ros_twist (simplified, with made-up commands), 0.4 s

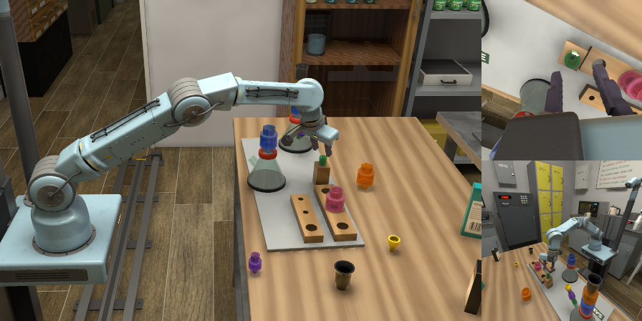R 773 178 145, 26 22 -94, 63 -77 -1, 39. Base. Camera 467 -1154 869, 5 86 -50, 100 -5 2

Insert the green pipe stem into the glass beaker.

twist: {linear: {x: 0.006, y: 0.005, z: -0.027}, angular: {x: 0.02, y: -0.01, z: 0.00}}
gripper: {position: 0.039}
cmd_vel: {linear: {x: 0.000, y: 0.000}, angular: {z: 0.000}}
